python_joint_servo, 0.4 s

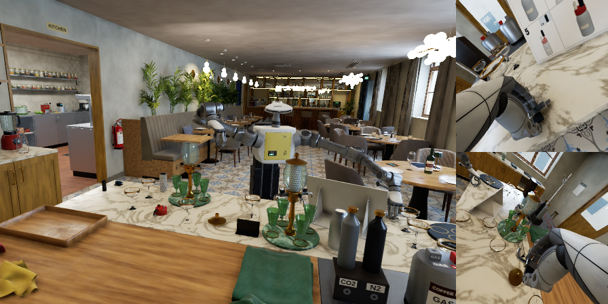R joints 67 117 -49 108 123 -66 -10, 489 -534 413, 0 -1 -100, 90 43 0, 26, tips 15 27 134, 26 69 136, 8 71 135, -11 47 60. L joints 55 59 -59 60 97 -45 -25, 765 483 16, 0 0 -100, -88 47 0, 30, tips 14 -24 135, 25 -71 136, 7 -69 136, -11 -43 71. Torso joints 692. Base. Camera 2025 -847 702, -95 23 -21, 23 97 3
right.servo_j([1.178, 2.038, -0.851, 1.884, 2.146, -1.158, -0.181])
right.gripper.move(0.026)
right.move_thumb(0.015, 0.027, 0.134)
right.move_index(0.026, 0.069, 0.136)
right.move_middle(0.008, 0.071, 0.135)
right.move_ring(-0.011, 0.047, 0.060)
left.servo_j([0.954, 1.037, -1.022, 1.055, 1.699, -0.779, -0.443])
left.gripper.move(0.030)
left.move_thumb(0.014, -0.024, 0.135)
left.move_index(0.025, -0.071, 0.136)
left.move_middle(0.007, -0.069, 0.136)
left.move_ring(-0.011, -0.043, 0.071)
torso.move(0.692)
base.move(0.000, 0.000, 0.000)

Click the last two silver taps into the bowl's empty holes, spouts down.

right.servo_j([1.178, 2.036, -0.851, 1.884, 2.145, -1.159, -0.180])
right.gripper.move(0.011)
right.move_thumb(0.015, 0.055, 0.125)
right.move_index(0.024, 0.054, 0.131)
right.move_middle(0.007, 0.059, 0.130)
left.servo_j([0.951, 1.035, -1.020, 1.053, 1.701, -0.775, -0.447])
left.gripper.move(0.012)
left.move_thumb(0.017, -0.054, 0.126)
left.move_index(0.024, -0.058, 0.131)
left.move_middle(0.006, -0.056, 0.130)
left.move_ring(-0.011, -0.043, 0.067)
